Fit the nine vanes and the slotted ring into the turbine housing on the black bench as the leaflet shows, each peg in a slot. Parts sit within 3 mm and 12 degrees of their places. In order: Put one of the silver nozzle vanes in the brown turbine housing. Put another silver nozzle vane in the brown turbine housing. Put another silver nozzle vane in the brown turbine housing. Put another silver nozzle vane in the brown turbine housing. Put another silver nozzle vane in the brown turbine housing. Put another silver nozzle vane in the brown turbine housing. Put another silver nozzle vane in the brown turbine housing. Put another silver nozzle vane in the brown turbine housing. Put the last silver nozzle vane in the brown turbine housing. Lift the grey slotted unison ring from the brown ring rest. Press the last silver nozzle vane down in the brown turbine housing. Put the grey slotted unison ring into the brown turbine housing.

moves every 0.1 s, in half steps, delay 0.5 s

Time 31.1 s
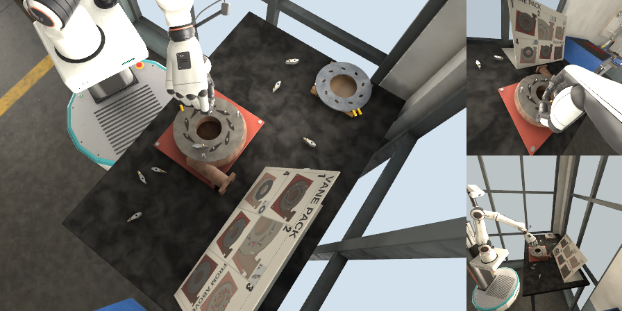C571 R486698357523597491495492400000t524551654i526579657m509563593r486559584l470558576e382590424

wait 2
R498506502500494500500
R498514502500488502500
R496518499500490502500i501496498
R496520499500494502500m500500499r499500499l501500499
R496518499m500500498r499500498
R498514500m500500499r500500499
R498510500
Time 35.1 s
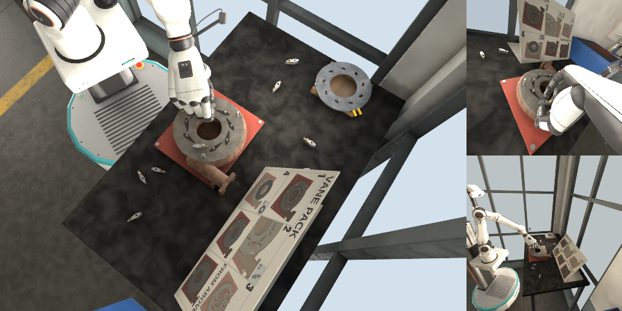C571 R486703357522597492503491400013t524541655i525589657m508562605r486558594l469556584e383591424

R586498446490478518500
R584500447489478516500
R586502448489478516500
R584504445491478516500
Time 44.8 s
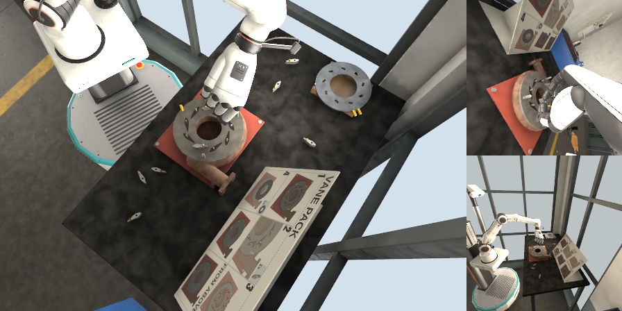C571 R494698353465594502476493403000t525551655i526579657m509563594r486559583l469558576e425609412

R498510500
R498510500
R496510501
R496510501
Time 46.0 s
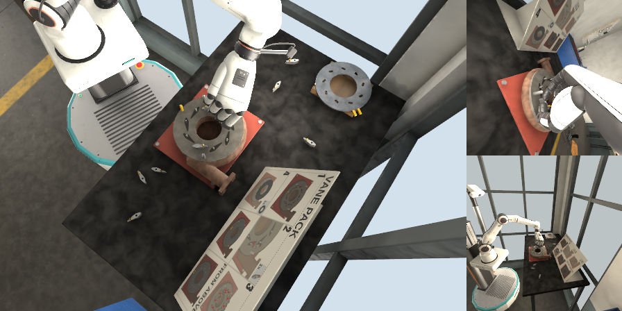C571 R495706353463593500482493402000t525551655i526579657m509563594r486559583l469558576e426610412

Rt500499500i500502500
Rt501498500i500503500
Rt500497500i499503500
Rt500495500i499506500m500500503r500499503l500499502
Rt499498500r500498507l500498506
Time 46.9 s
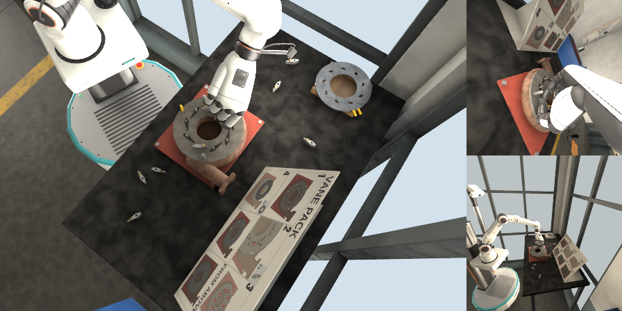C571 R494706353463593500482493402006t525546655i525584657m509563595r486559584l469557576e426610412

Rm500500503l500500502
Rm500500503
Rm500500503
R498492502t500499500i499502500m500500503l501500500
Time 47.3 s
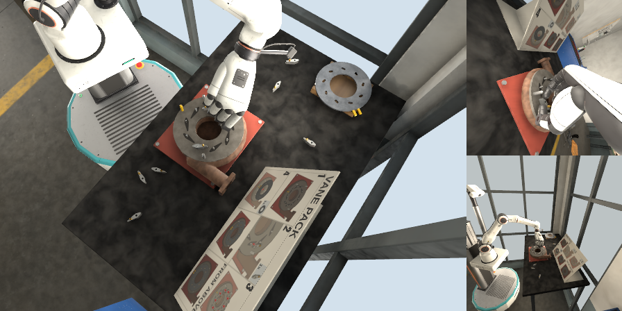C571 R494706353463593500482493402008t524546655i525587656m509563598r486557591l469555582e426610412

R496482501m500500503
R501470504500498498500i500501500
R510458510503494496500
R524460521504486493500
R540474534505478487500
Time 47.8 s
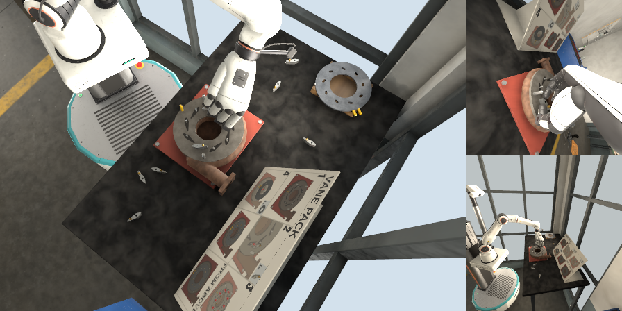C571 R494705353463593500482493402008t524546655i525587656m509562603r486557594l469555585e426610412

R550490545505474483500
R552496547505472483500
R550500547505470483500
R552500545504470480500
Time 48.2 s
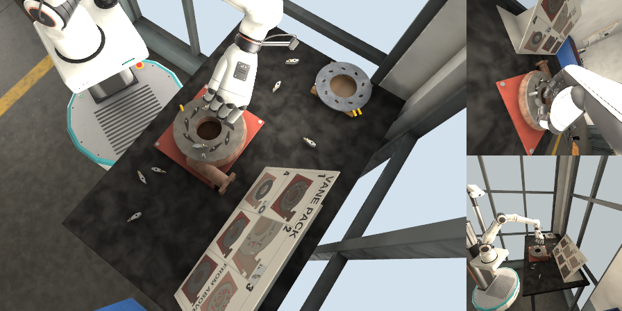C571 R499698356467594500489496401009t524545654i525589657m509562605r486557594l470555585e423608414

R552502545504472480500
R552504547503472482500
R550510547502470482500
R550514547500470480500
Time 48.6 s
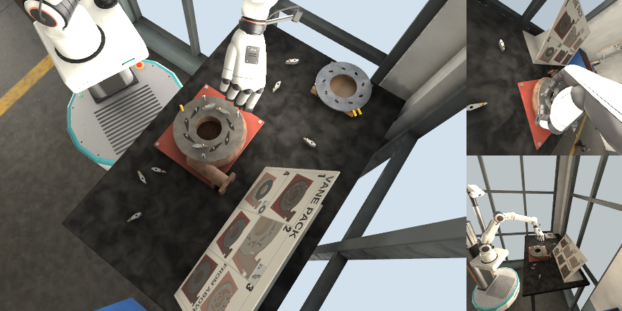C571 R510697365477597497508499400009t524545654i525589657m509562605r486557594l470555585e419605418

R548522544500472482500
R547532542501472484500
R538540534501478486500
R522540523500486490500
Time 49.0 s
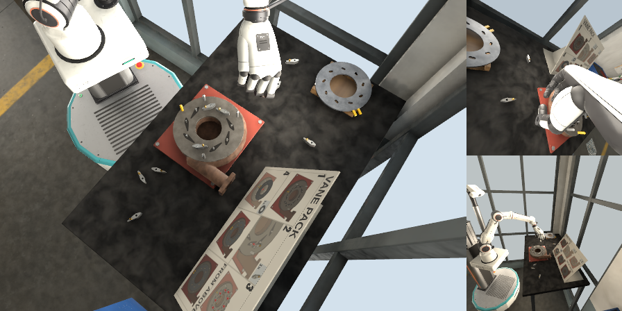C571 R522699375489599495530499405009t524545654i525589657m509562605r486557594l470555585e417603421

R510532512499492494500
R503522505501496496500
R500510502
R496502499500500498500
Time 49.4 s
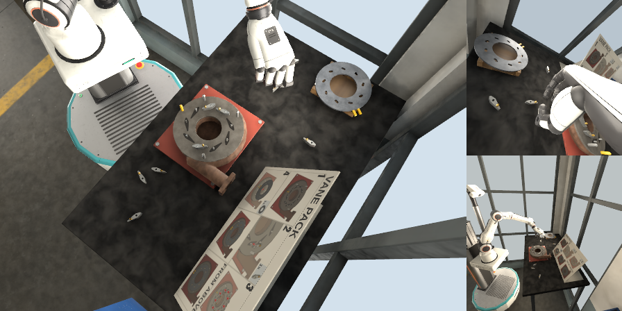C571 R533706383501600494548494412009t524545655i525589657m509562605r486557594l470555585e418603423

hold
R498498500
hold
hold
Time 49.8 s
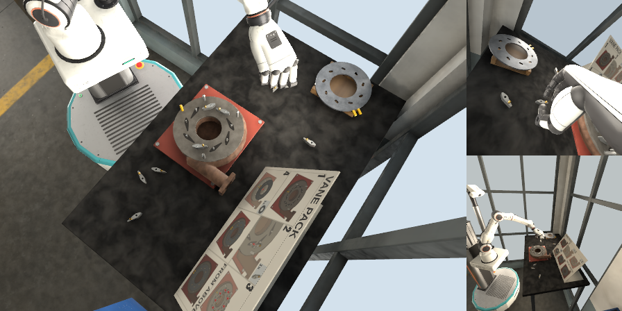C571 R535711385503600494551493414009t524545655i525589657m509562605r486557594l470555585e419604423

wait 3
R502504492
R505512485500502500500
R505518485
R502518488
R499520494498502498500
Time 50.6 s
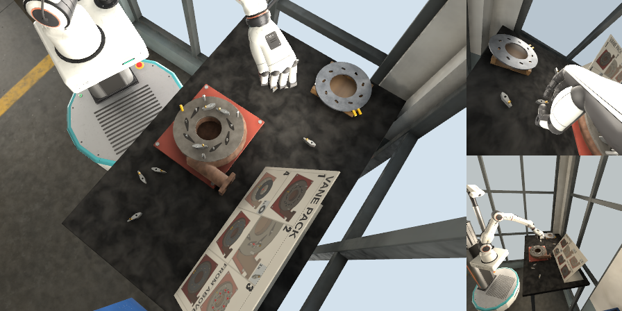C571 R535711385504600494551492414009t524545655i525589657m509562605r486557594l470555585e419604423

R498520500
R498516502
R498510500
hold
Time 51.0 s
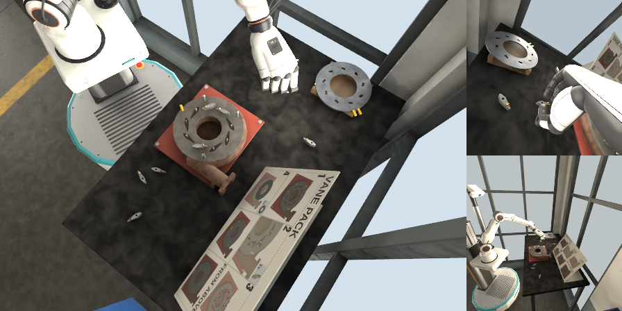C571 R537716382504600494550493414009t524545655i525589657m509562605r486557594l470555584e422606422

hold
Rt500502501i500497500
Rt500505501i500495500
Ri500495500
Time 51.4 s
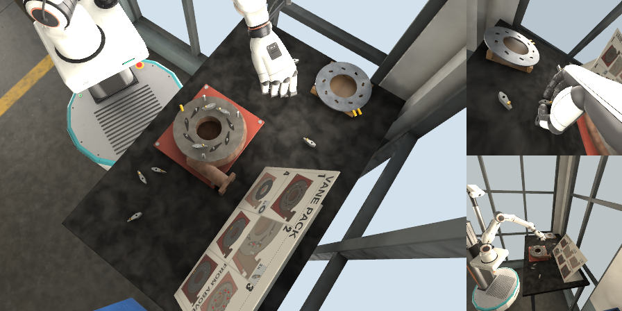C571 R537719382504600493550492414009t524545654i525589657m509562605r486557594l470555584e423607422

Ri500495500
Rt500502500i500495500
Ri500495500
Rt500502500i500495500
Rt500499500i500499499
Rt501502499i501497498m500499498r500500498l500501498
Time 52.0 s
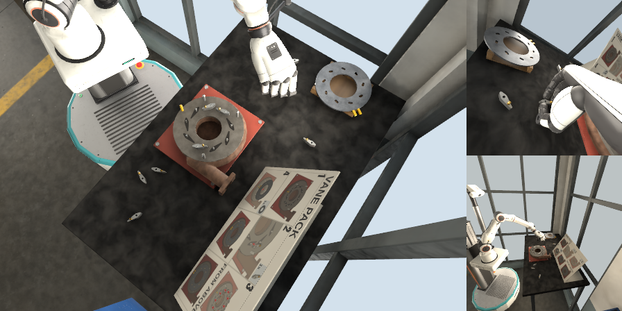C571 R537719382504600493550492414002t524550654i525584657m509562605r486557594l470555585e423607422

Rt501504498i501495497m500499495r500500496l501500496
Rr500500496l501501496
Rt501505498i501495498m500500495r500500496l501501496
Rm500500495r500500496l501501496
Rr500501496
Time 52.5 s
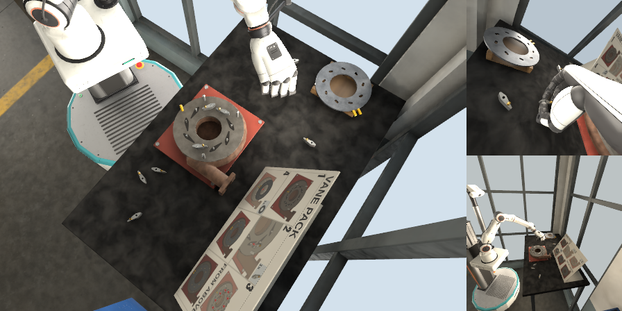C571 R537719382505600493550492414000t524551654i526580657m509562605r486557593l470555584e423607422

Rm500500496r500501496l500501497
R498498502m500500496r500501496l500501497
R498490502
R496476499m500501496r499501496l500501497
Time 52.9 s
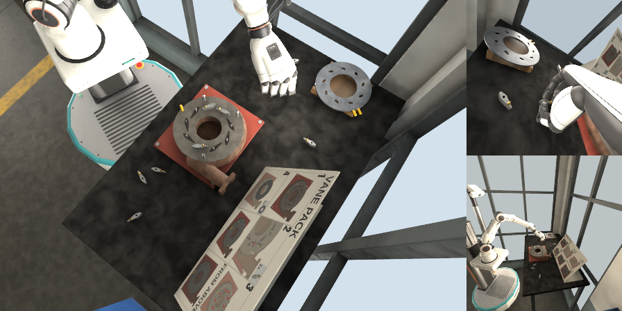C571 R537719382505600493550492414000t524551653i526580656m509562598r486557588l470557579e423607422

R493454496
R487438495500498500500
R466428485i501495498m500502498r500502499l500501499
R442430476500496500500
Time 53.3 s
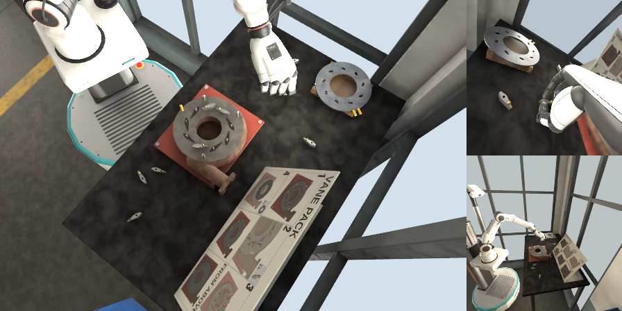C571 R537718382504600493550492414000t525551654i526580656m509562593r486558583l470558575e423607422

R423442468500494500500
R413456464500494502500r499502499
R412470462500494502500
R410478462500494500500
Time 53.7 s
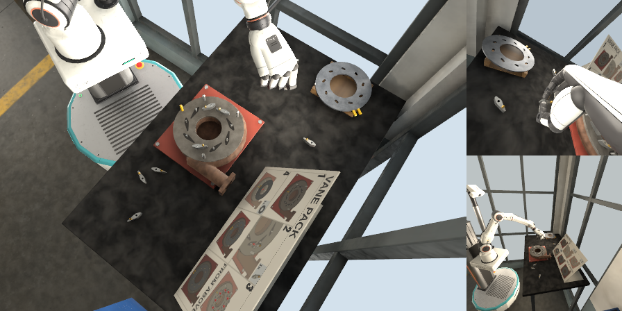C571 R532705379505600493551491414000t525551654i527579656m509564589r486559580l469559573e416602422

R406484461500496500500
R406488461500496502500
R406492461500494502500
R406496461500494502500
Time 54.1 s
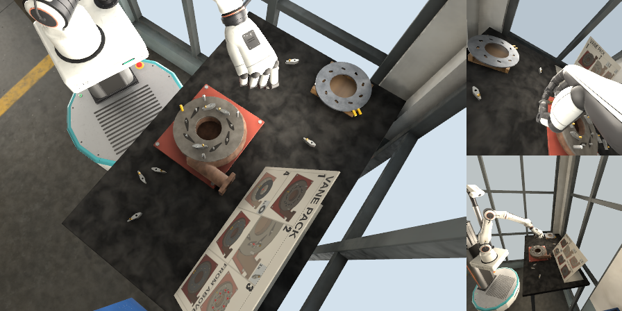C571 R516697372505600493555491417000t525551654i527579657m509564589r485561580l469560572e398594422

R412498462500496502500
R419502466500496502500
R436508471500496502500
R453514480
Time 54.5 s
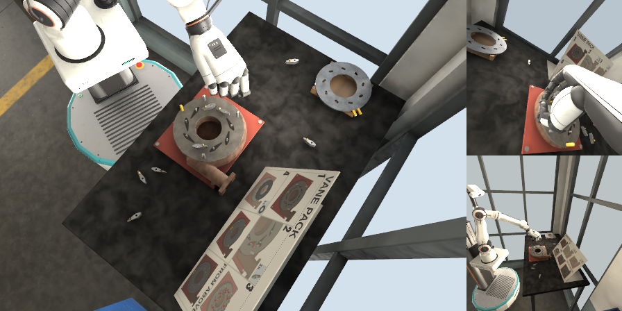C571 R495694363506600493559491419000t525551654i527579657m509564589r485561579l469560572e380590424

R474514489498500500500
R489510496
R496504499500500502500
hold
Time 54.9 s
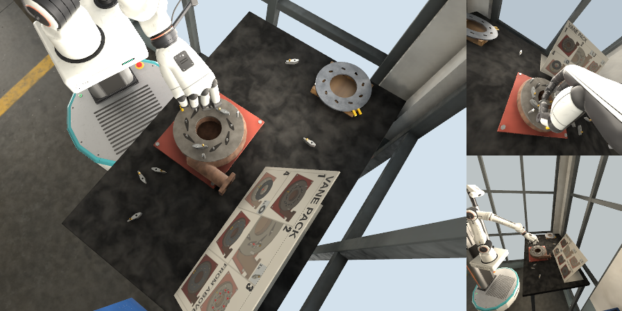C571 R478695356506600493562491422000t525551654i527579657m509564589r485561579l469560572e369590429

R498500500
hold
hold
hold
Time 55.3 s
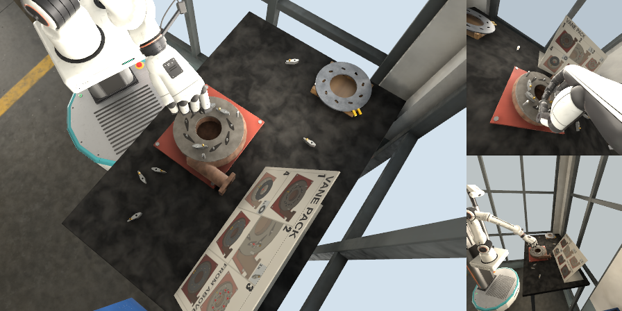C571 R475698354506600492562490422000t525551654i527579657m509564589r485561579l469560572e368590430

hold
R500500498
hold
hold
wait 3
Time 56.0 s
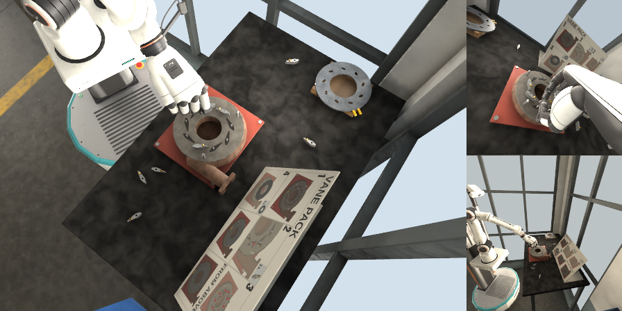C571 R475698354505600492562491422000t525551654i527579657m509564589r485561579l469560572e369590429

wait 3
R496506501
R496512501498498502500
R496518501
R498520502498500500500
R498518500
R498514500
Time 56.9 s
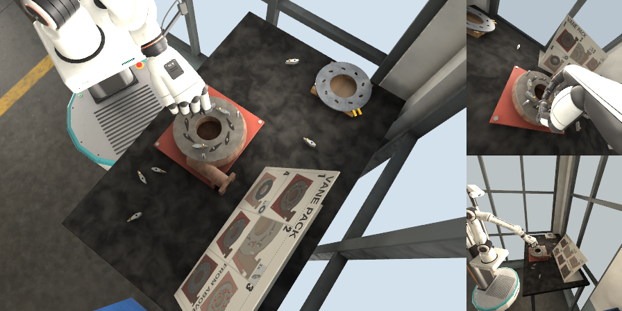C571 R475699354505600492562491422000t525551654i527579657m509564589r485561579l469560572e369590429

R498514500
R498512502t501506498
R498510502
R498510502
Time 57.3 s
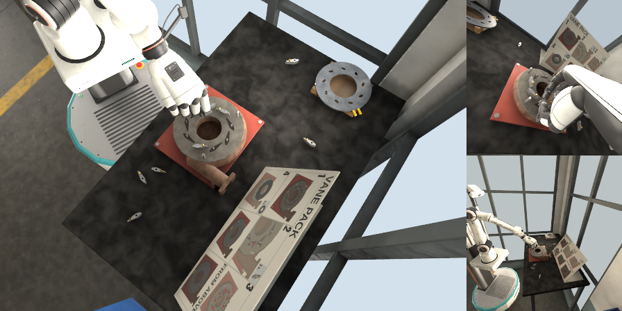C571 R475703354505599491563490423000t525551654i527579657m509564589r485561579l469560572e371590428

R498506500
R498502500
hold
hold
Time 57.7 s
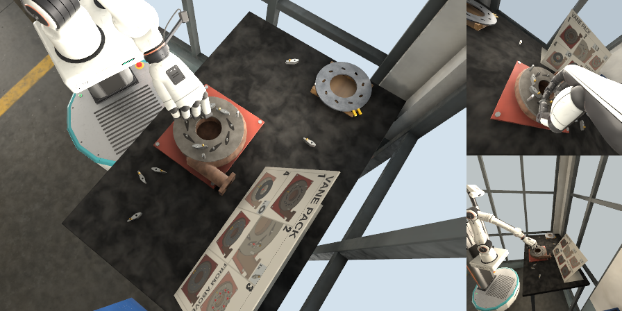C571 R475706354505599491563490423000t525552654i527580657m509564589r485561579l469560572e372590427

R498500502t501502499i500497498
Rt500499500i500499500
Ri500501500
Rt500498500i500502500
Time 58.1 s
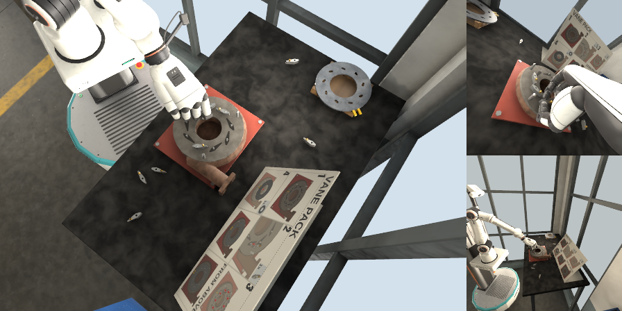C571 R475707354505599491562490423000t525552654i527580657m509564589r485561579l469560572e373590427

R498500500t500498500i500502500
Rt500496500i500503500
Rt500494501i499506500m500498506r500497504l501497503
Rt500493501i499506500m500497510r501496505l500498504
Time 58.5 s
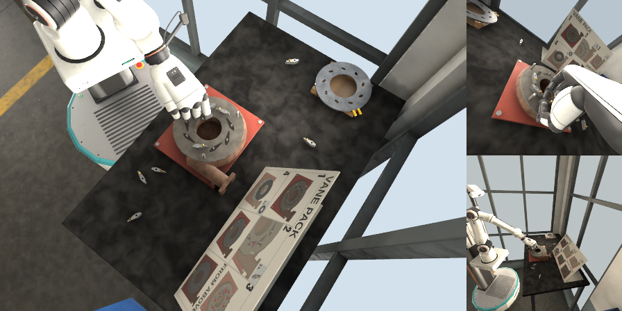C571 R475707354505599491562489423000t524551654i526581657m509564589r485561579l469560572e373590427

Rt500494502i499503500m500497511r500497510l501497508
Rt500495502m499500509l500500505
Rm499501506r500499505l501499503
Ri500499500m500500503r500500503l501500502
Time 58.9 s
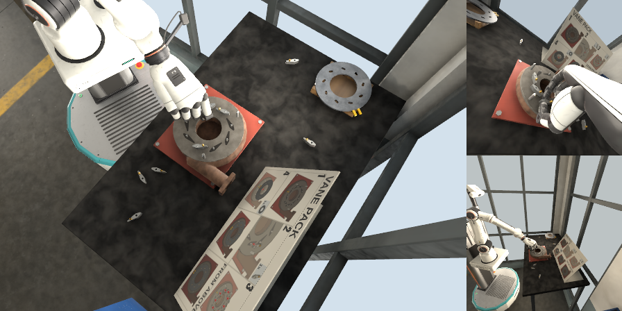C571 R475707354505599491563490423006t524548653i526586657m509563592r486559582l469558574e373590427

Rt500497502m500500503r500500503l501500502
Rr500500503l500500502
Rl500500502
R498496500t500495502i500501500
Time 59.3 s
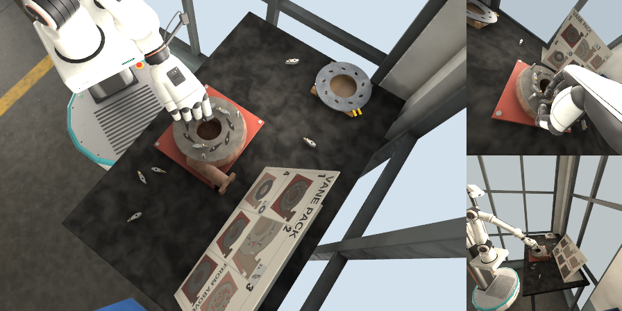C571 R475707354505599491563490423009t524545654i525588657m509562603r486557590l469557580e373590427

R498488500l501500502
R496472499l501499501
R497452495t500502500l501499501
R492456490500496500500t500504499
